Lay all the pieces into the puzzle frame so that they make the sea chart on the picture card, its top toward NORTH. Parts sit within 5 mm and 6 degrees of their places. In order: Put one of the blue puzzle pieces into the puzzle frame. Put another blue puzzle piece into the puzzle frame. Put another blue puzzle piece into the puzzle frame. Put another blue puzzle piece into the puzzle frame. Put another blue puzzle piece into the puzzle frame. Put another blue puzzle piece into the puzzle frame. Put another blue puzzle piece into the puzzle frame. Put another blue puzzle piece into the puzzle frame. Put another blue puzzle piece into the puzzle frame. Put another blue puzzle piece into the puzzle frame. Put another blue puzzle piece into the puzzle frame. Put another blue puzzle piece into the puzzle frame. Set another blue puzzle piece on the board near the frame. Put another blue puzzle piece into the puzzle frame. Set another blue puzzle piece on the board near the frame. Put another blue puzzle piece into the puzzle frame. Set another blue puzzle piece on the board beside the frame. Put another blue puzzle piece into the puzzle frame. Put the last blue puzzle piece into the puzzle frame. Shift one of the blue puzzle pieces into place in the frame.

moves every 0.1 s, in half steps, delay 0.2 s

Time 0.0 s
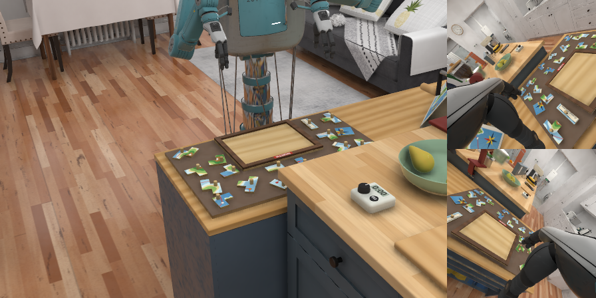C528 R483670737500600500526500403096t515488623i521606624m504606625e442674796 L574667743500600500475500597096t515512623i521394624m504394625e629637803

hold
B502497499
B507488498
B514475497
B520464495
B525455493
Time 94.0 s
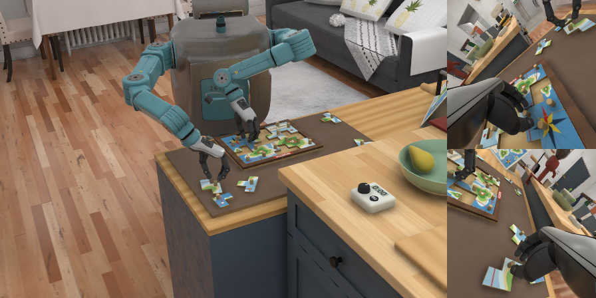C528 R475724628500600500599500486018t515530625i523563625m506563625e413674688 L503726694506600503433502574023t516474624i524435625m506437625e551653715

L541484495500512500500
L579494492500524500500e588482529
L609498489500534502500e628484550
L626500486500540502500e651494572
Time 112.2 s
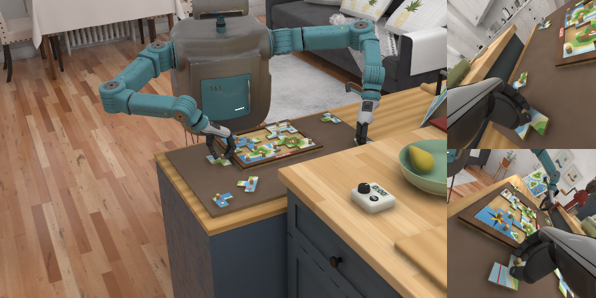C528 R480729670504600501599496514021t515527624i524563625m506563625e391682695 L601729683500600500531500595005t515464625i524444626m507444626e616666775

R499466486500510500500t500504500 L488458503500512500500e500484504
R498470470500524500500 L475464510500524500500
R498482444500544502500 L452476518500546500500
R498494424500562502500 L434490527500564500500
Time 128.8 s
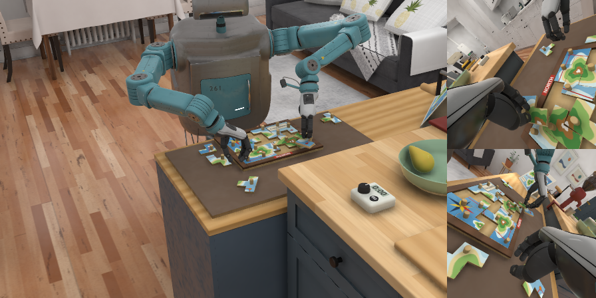C528 R494721646500600500599499513018t515530624i524563625m506563625e417673687 L551719681500600500509500600005t515464624i524445626m506444625e606653753

R535502439498562500500 L433500533500582500500
R526508456498544500500 L433500533500582502500t499497499
R516514475498526500500 L433502533502582502500
R507516489 L433500533502580502500
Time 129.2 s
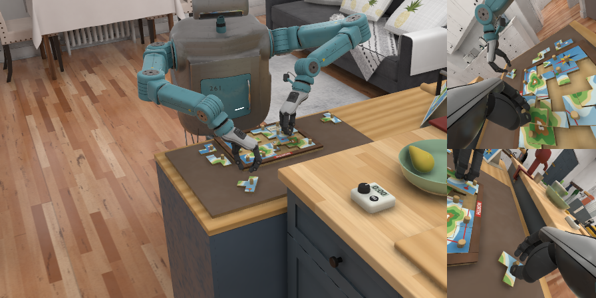C528 R501721631500600501593500464018t515530624i524563625m506563625e427670687 L537718688501600500563500578005t515464624i524445626m506444625e606653752

R502514496 L431500535502580502500e470522447
L433500535502582502500e464522443
R500504500500500502500 L433500533500582500500e457524438
L439502531500576500500e449522438
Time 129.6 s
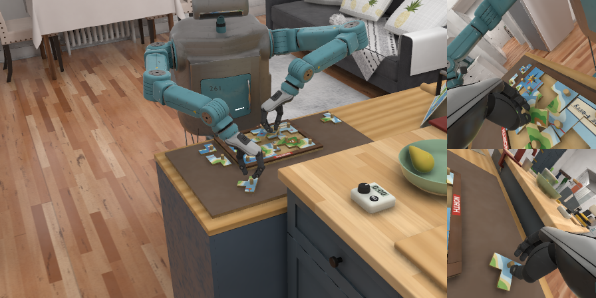C528 R503724628500600500588500453018t515530624i524563625m506563625e430671687 L523718696500600500595500530005t514464624i523445626m506444625e602657744

L446502528500564500500e450518446
L462512519500546502500e465518463
L479524510500526502500
L492528505502512500500
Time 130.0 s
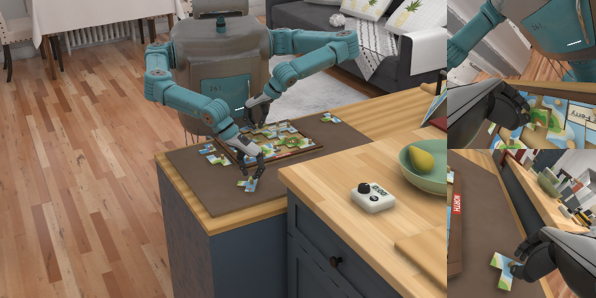C528 R504724628499600500588500453018t515530624i524563625m506563625e431671687 L512719702500600500598500481005t514464624i523445626m506444625e592661732

L498524502
L500514500
L500508500
hold
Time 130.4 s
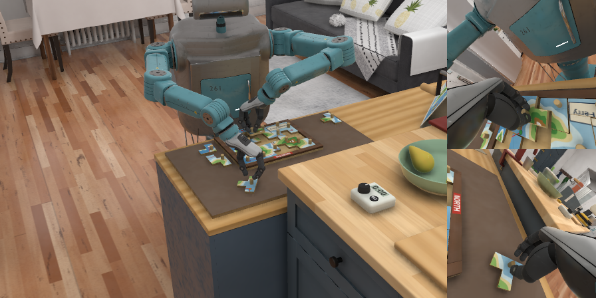C528 R503724628499600500588500453018t515530624i524563625m506563625e431671687 L508724704500600501593500464005t514464624i523445626m506444625e589665729

hold
L500500500498500500500
hold
hold
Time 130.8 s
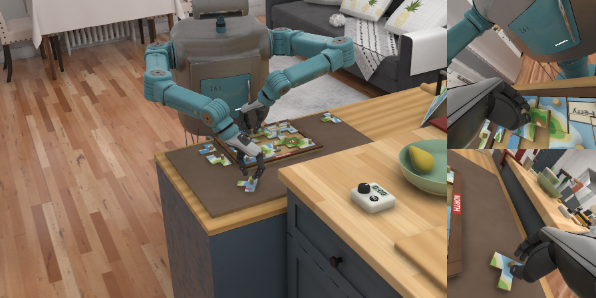C528 R503724628499600500588500453018t515530624i524563625m506563625e431671687 L508725704500600501593500464005t514464624i523445626m506444625e589666728

L500502500508500503500
L500504500514502505500
L500508500
L500508500504500500500
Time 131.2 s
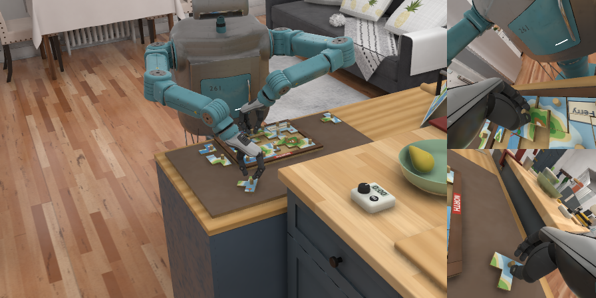C528 R503724628499600500588500453018t515530624i524563625m506563625e431671687 L508725704500600500593500464005t514464624i523445626m506444625e589666728

L500504498
L500502498
L500502500
L502502504
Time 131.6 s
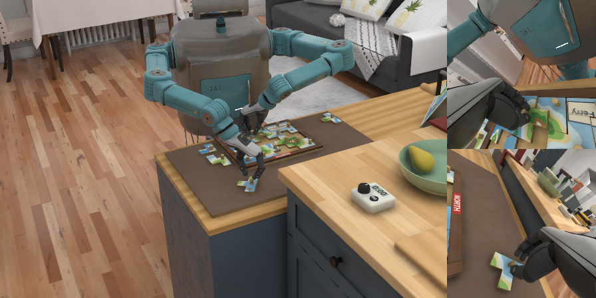C528 R503724628499600500588500453018t515530624i524563625m506563625e431671687 L508726704498600506593504464005t514464624i523445626m506444625e588668728

L500502502
L498502498
L500502498
L502502502
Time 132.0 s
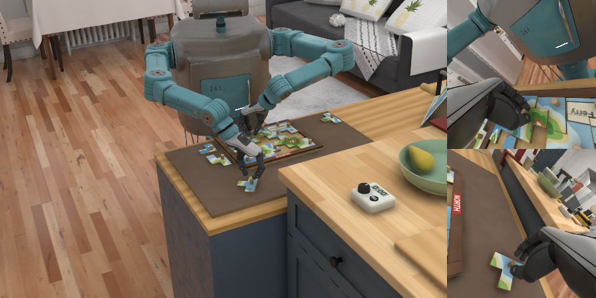C528 R503724628499600500588500453018t515530624i524563625m506563625e431671687 L508726704498600507593504464005t514464624i523445626m506444625e588668728

hold
R500502500 L500502500
R500514500 L498504498
R502524502 L500506498
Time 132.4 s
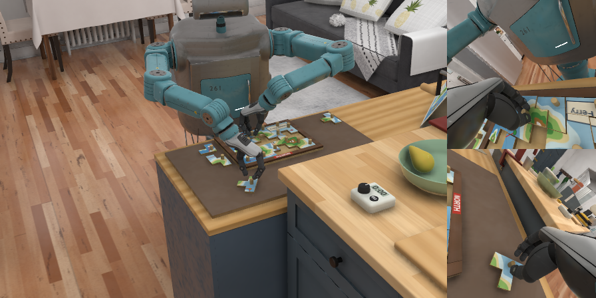C528 R503724628499600500588500453018t515530624i524563625m506563625e431671687 L508727704498600506593504464005t514464624i523445626m506444625e588669728

R502526502 L500506500
R500522500t500502500i500497500m500497500 L500506500t500498500i500502499m500501500
R500514500t500504500i500495500m500495500 Lt500499500i500501500
Ri500495500 Lt500501500i500499500m500499500
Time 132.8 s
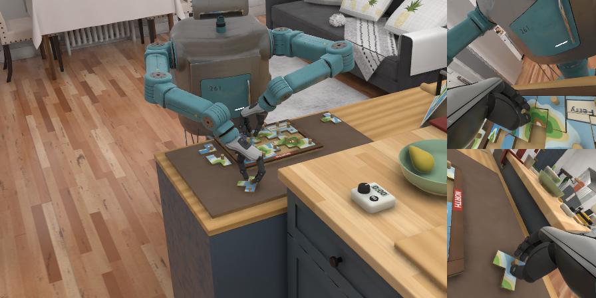C528 R504728628499600500588501453018t515530624i524563625m506563625e431673687 L508728704498600507593504464005t514464624i523445626m506444625e588669728

Rt500504500i500494500m500495500 Li500498500m500498500
Rt499504500i500494500m500495500 Lt500502500i500497500m500498500
Ri500494500m500495500 Lt500503500i500497500m500497500
Rt499500500i500497500m500499500 Lt500507500i500494500m500495500
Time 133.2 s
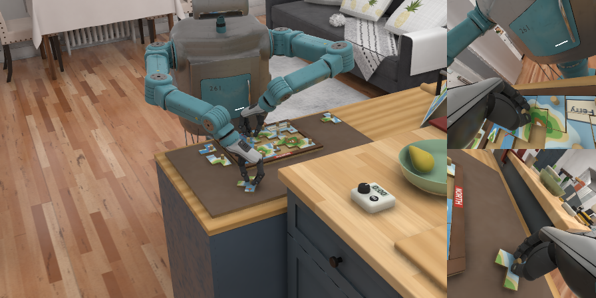C528 R504730628499600500588500453010t516533624i524558626m506559625e431674687 L508728704498600506593504464006t514465624i524444626m506443626e588669728

Rt500503499i499499499m500499499 Lt500508500i500494500m500495500
Rt501504499 Lt501508501
Rt501506499i500498499m500497499 Li500498500
L502500500t501505501
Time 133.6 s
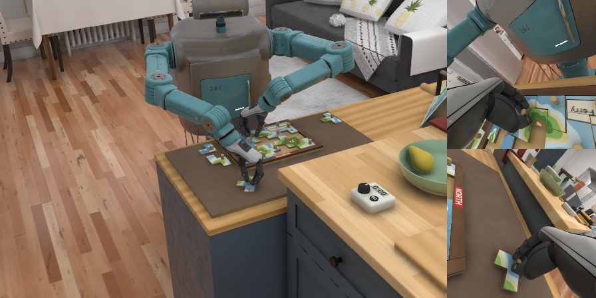C528 R504730628499600500588500453006t515534625i524553626m507556626e431674687 L508728704498600506593504464015t514469624i524438626m506438625e588670728

R500492500 L502492500
R500482500t500504499m499496499 L500482500e502484502
R500468500 L500472500t500498500e502480502
R502460502500502498500 L502468502t500496500e504482504
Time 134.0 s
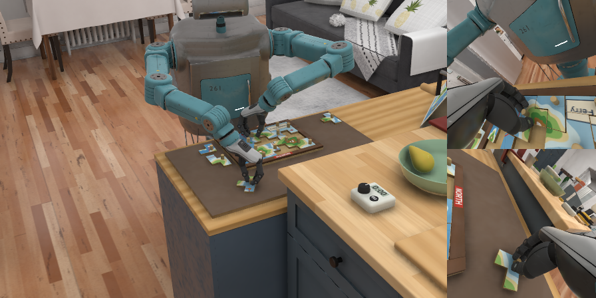C528 R504730628499600500588500453004t516536625i524554626m507556626e431674687 L508728704498600507593504464021t515473624i524436626m506437625e588669728

R511458515500510498500 L515474507500494500500t500495500e519484518
R523462534500518500500 L535484517500484500500
R539476559500532502500e496438506 L564494529498474500500
R552490578500542500500e513428509 L585500539498466500500
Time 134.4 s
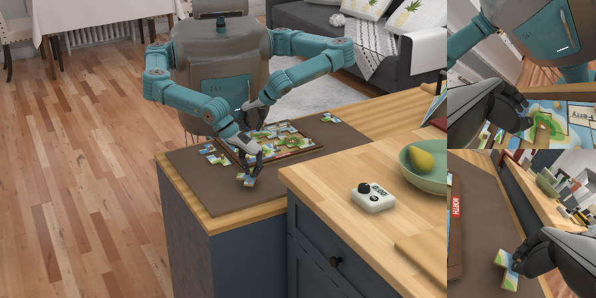C528 R504723628500600500588500452004t515536625i524553625m506556626e429669687 L508722704498600506593504464020t516472625i524436626m506437625e590665729

R559498591500550500500e529444512 L599500546498460500500
R564500599502554500500e553462514 L604500550498456498500
R568500602502558498500 L610500551498456498500
R570500604500560498500 L614500553500454498500
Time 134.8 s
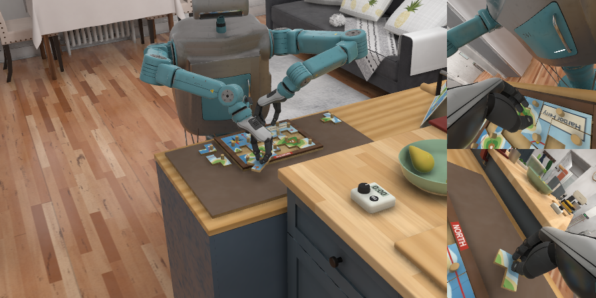C528 R514719644499600500570500429004t515536625i524553625m506555626e431657689 L525721712497600504599504488018t516469625i524436626m506437625e605664747

R568498602500558500500e596500530 L614500553500454498500
R563498593500554500500e592530527 L614500555498452496500
R548508574500542500500e575546522 L616500553500452496500
R530520547500526500500e551550514 L616500553500454496500
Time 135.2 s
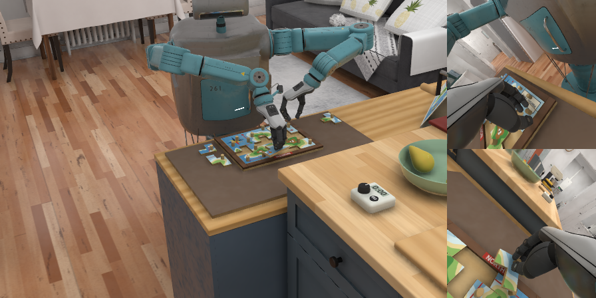C528 R529718665500600500536500407004t515536625i524553625m506555626e448652694 L549721723497600502598503521018t516469625i524436626m506437625e617669781

R516526523500514500500e528544506 L610500551500456496500
R505526508e512532501 L601500546500458496500
R500520502e502528496 L579504536500468496500
R500510498e496522496 L552508522500480498500
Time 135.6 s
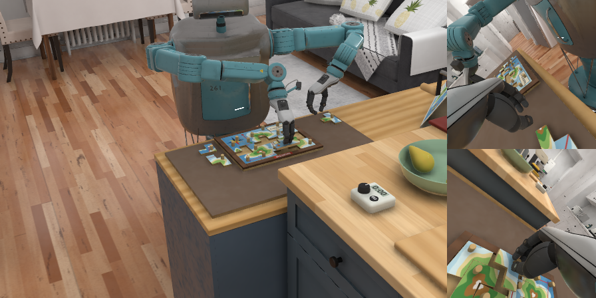C528 R536722676500600500514500401004t515536625i524553625m506555626e460662697 L572721734498600500585501553018t516469625i524436626m506437625e613677812

R500506498 L527514510502490498500
L512514503
L504510500
L500504500
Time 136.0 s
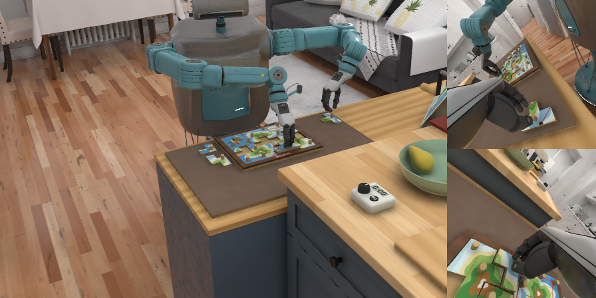C528 R536724677500600500514500401004t515536625i524553625m506555626e460666696 L584723739499600500575501566018t516469625i524436626m506437625e608680823

hold
hold
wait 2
R500500498500496502500
R502502498498494506500e504512502
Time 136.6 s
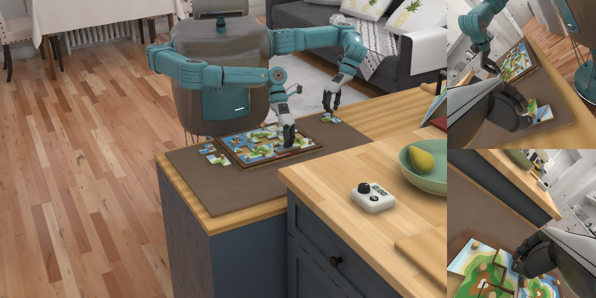C528 R536724677500600500514500401004t515536625i524553625m506555626e460666696 L585724739500600500575500566018t516469625i524436626m506437625e608680823

R502506498498496504500
R502508500e498520498
Re496518498
R498504498
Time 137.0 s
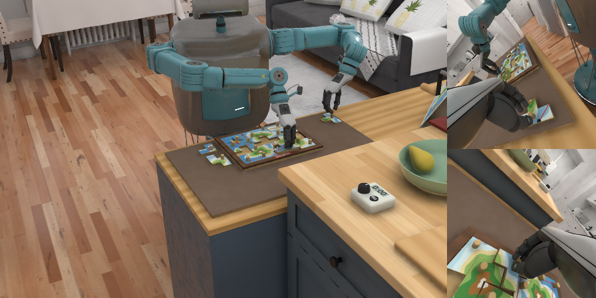C528 R537725676498600499517499401004t515536625i524553625m506555626e461668697 L585724739500600500575500566018t516469625i524436626m506437625e608679823

R500500500e498514500
R502504504e500518500
R500502500e502512500
R498502498 Le500506500
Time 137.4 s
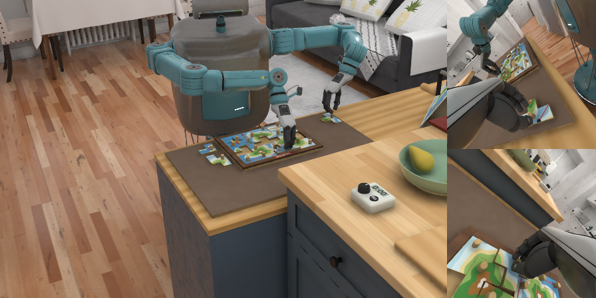C528 R537726676498600499517499401004t515535625i524553625m506555626e460671696 L585724739500600500575500566018t516469625i524436626m506437625e608679823

R500500500
R502502504e502512500
R502500502e500516500
R500502500e498516500
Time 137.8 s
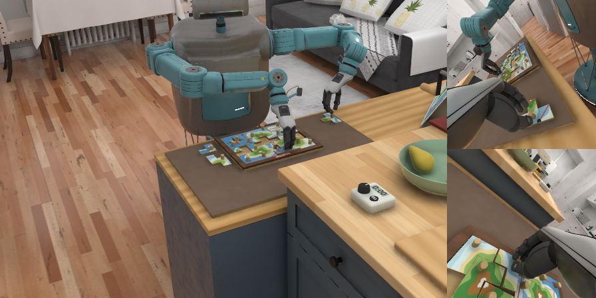C528 R537726676498600499517499401004t515535625i524553625m506555626e460673696 L585724739500600500575500566018t516469625i524436626m506437625e608680823

R500504498
R500506500
R500506500
R500506500m500498499
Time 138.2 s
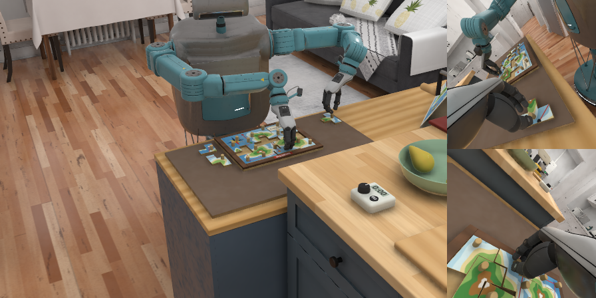C528 R537727676498600499517499401004t515535625i524553625m506555626e460676696 L585724739500600500575500566018t516469625i524436626m506437625e608680823

Rt500501500i500499500m500499500
Rt500499500i500501500m500501500
Rt500499500i500502500
Rt500498500i500503500m500502500
Rt500497500i500503500m500503500
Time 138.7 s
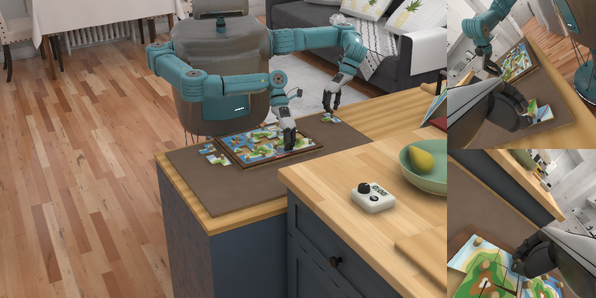C528 R537728676498600499517499401005t515535625i524553626m506556626e460676696 L585724739500600500575500566018t516469625i524436626m506437625e608680823

Rt500494500i500507500m500507500
Rt500496500i500508500
Rt500499499m500504499
hold
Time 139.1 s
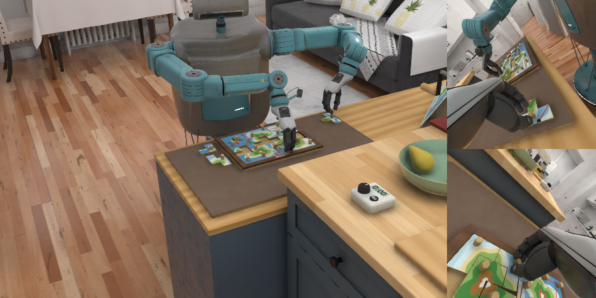C528 R537728676498600499517499401015t515530625i524559625m506561626e460676696 L585724739500600500575500566018t516469625i524436626m506437625e608680823

Rt500501500
R500490500
R500480500
R500472500
R498468500
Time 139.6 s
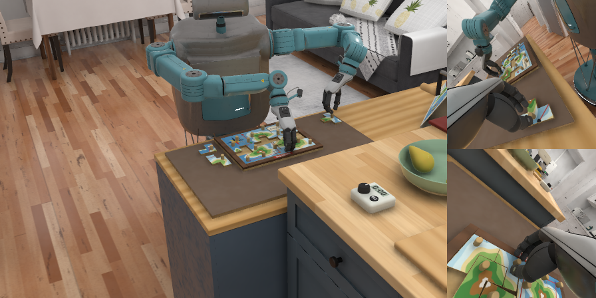C528 R537727676498600499517499401018t515530624i524564626m506563625e460676696 L585724739500600500575500566018t516469625i524436626m506437625e608680823

R482478499500496500500
R460488499500490500500
R424492496500482500500
R394490496502476500500e379494458
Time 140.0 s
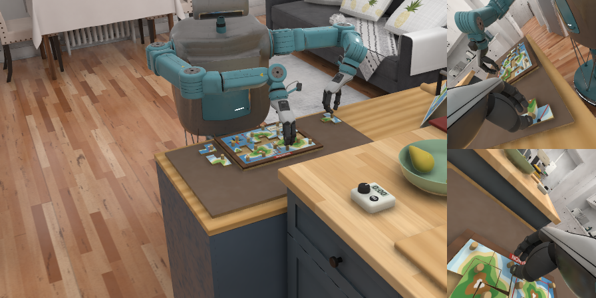C528 R535722676498600499518499402018t515530625i524564626m506563625e458674695 L585724739500600500575500566018t516469625i524436626m506437625e608680823

R378490496502474500500e358492465
R374490496502474500500e353494478
R374492496502472500500e350496494
R374490496502472500500e349496510
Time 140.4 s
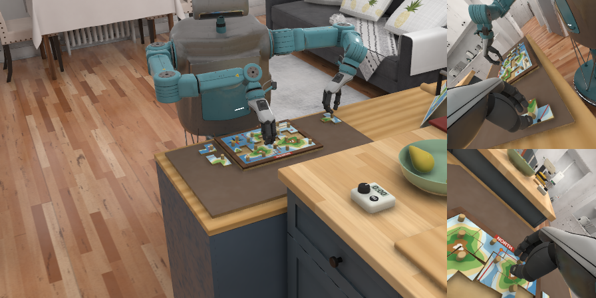C528 R516719676499600498533499406018t515530625i524564626m506563625e436673688 L585724739500600500575500566018t516469625i524436626m506437625e608680823

R376488496502472500500e349498526
R376490496502474500500e352498543
R374492496502474500500e353498561
R374490496502472500500
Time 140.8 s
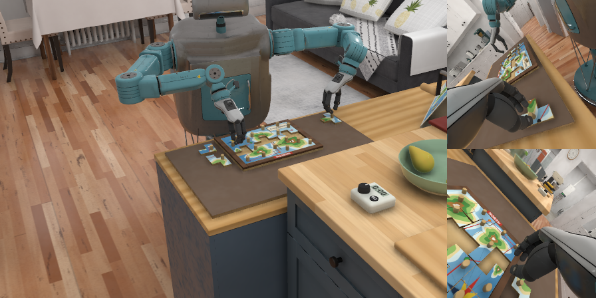C528 R490717675500600498551499414018t515530625i524564626m506563625e404672690 L585724739500600500575500566018t516469625i524436626m506437625e608680823

R376488494502472500500
R378490494502474502500
R388492495502476502500
R402492496502478500500
